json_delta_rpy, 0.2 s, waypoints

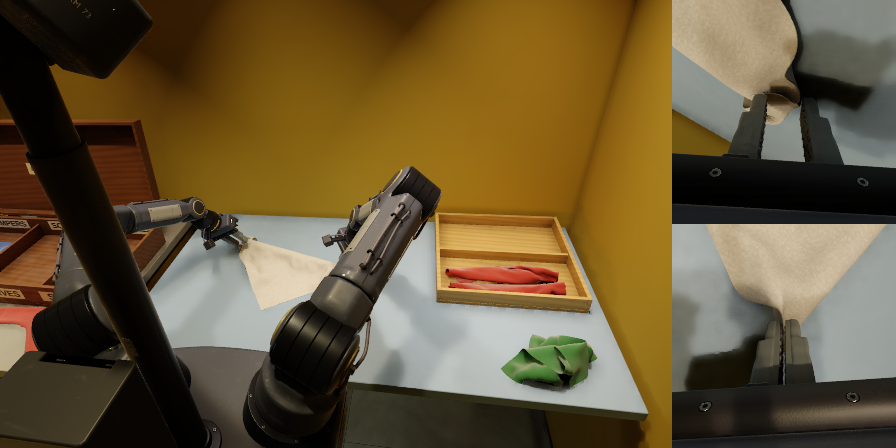R 623 -137 808, 23 37 -90, 77 50 40, 2. L 714 219 810, 44 -37 -82, -5 90 -43, 26. Base. Camera -360 -339 1634, 81 17 -56, 16 -98 -7

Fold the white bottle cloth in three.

{"right": {"position": {"x": 0.0, "y": -0.1, "z": 0.0}, "grip": 0.00}, "left": {"position": {"x": 0.2, "y": -0.2, "z": -0.1}, "rotation": {"roll": -0.1, "pitch": 0.2, "yaw": 0.0}}, "base": {"forward": 0.0, "left": 0.1, "turn_left": 0.0}}
